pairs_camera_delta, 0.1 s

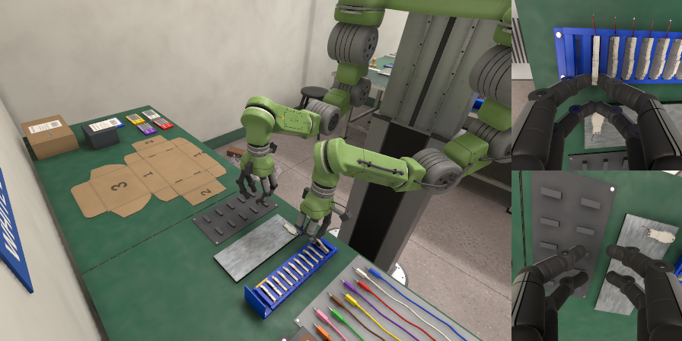R 1 71 815, -3 81 58, 84 34 -43, 22, tips 18 -19 146, 18 18 146, -18 19 146, -18 -19 147. L 152 180 771, -10 85 52, -73 30 -62, 1, tips 19 5 147, 18 -11 147, -18 -6 146, -18 5 146. Base. Camera 636, 2 -81 -59

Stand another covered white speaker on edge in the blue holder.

R: position x=+0 y=+0 z=+0 rotation rx=-0.1 ry=+0.0 rz=+0.0 grip=+1 thumb thumb_x=+0 thumb_y=+0 thumb_z=+0 index index_x=+0 index_y=+0 index_z=+0 middle middle_x=+0 middle_y=+0 middle_z=+0 ring ring_x=+0 ring_y=+0 ring_z=-1 | L: position x=-1 y=+5 z=+4 rotation rx=+0.0 ry=-0.1 rz=+0.0 grip=-1 thumb thumb_x=+0 thumb_y=-12 thumb_z=-6 index index_x=+0 index_y=+18 index_z=-8 middle middle_x=+0 middle_y=+14 middle_z=-7 ring ring_x=+0 ring_y=-14 ring_z=-7 | base forward=+0 left=+0 turn_left=+0.0
